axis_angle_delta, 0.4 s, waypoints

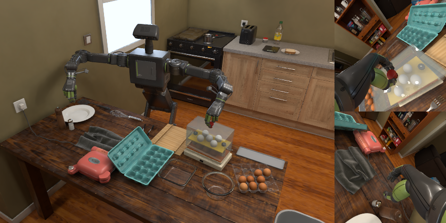R 508 -358 1044, 1 0 -100, 95 30 1, 36, tips 15 21 124, 24 72 125, 6 72 125, -10 41 66, -21 39 60. L 471 573 1031, 1 0 -100, -93 38 -1, 25, tips 14 -26 124, 24 -65 126, 6 -67 126, -10 -43 56, -22 -42 51. Base. Camera 1808 750 1910, -81 -27 -52, -32 95 1

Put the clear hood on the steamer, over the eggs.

right position: 0.0 0.0 0.0; rotation: 0.99 -0.13 -0.07 0.1; gripper: 3.6; thumb: -0.1 0.0 0.0; index: 0.0 0.0 0.0; middle: 0.0 0.0 0.0; little: 0.1 0.0 0.0
left position: 0.0 0.0 -0.4; rotation: -0.15 0.27 0.95 0.5; gripper: 1.1; thumb: 0.1 -1.9 -0.5; index: -0.2 0.9 -0.3; middle: 0.0 1.0 -0.4; ring: 0.0 0.0 0.0; little: 0.1 0.1 0.1
base: 0.0 0.0 0.0
